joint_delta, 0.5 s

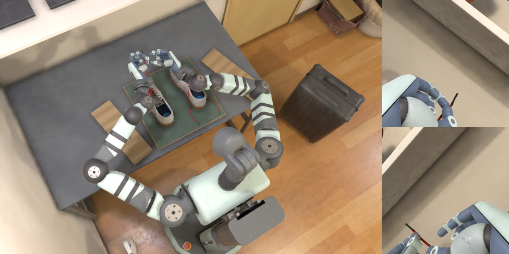R joints 75 35 122 111 13 46 -7, 599 0 1167, 44 89 14, 90 -44 0, 9, tips 12 24 105, 13 54 106, 5 36 63, -8 34 56. L joints 107 38 96 107 32 45 25, 614 22 1189, 54 -84 -1, -84 -54 0, 0, tips 15 -39 90, 15 -49 91, 6 -38 53, -8 -36 47. Torso joints 639. Base. Camera -30 280 2260, 27 -23 -94, -51 -86 6

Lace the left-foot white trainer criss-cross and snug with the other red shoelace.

R504451459453437503453501t500500500i500500500m500500500r500500499 L500500500500500500500500t501495496i501505497m500501501r500501501
